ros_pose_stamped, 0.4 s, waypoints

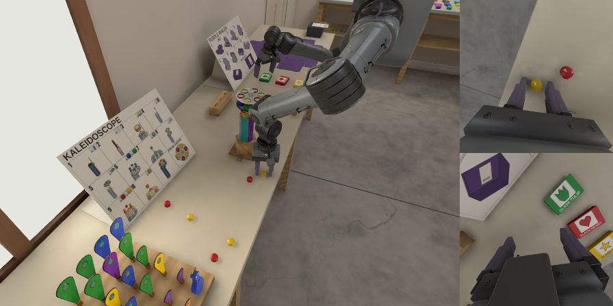R 479 -204 93, 16 -10 -98, -56 -83 -1, 94. L 275 430 19, 0 0 -100, 97 26 0, 38. Base. Camera 106 1159 778, 29 -68 -67, -92 -38 -1
right_pose: {position: {x: 0.4788, y: -0.2044, z: 0.0933}, orientation: {x: 0.952, y: -0.293, z: 0.090, w: 0.023}}
right_gripper: {position: 0.0940}
left_pose: {position: {x: 0.2749, y: 0.4304, z: 0.0185}, orientation: {x: -0.609, y: -0.793, z: 0.000, w: 0.001}}
left_gripper: {position: 0.0384}
base: {forward: 0.0000, left: 0.0000, turn_left: 0.000}

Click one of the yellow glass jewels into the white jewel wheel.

left_pose: {position: {x: 0.2752, y: 0.4307, z: 0.0187}, orientation: {x: -0.609, y: -0.793, z: -0.001, w: 0.001}}
left_gripper: {position: 0.0000}
base: {forward: 0.0002, left: -0.0002, turn_left: 0.000}
